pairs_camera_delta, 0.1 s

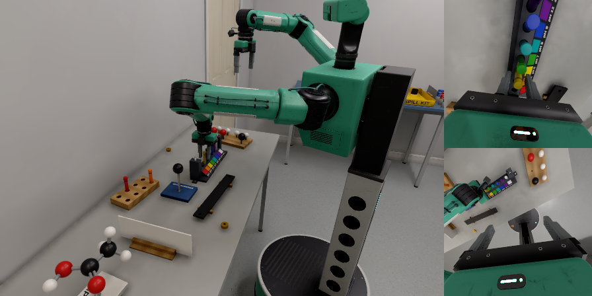R 101 -368 1279, -1 89 45, 60 -35 72, 110. L -85 38 1353, -2 89 45, 95 16 -28, 31. Base. Camera 722, 2 -89 -45

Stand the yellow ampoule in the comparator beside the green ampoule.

R: position x=+0 y=+0 z=+0 rotation rx=+0.0 ry=+0.0 rz=+0.1 | L: position x=+0 y=+0 z=+0 rotation rx=+0.1 ry=+0.0 rz=+0.0 grip=+5 | base forward=+0 left=+0 turn_left=+0.0
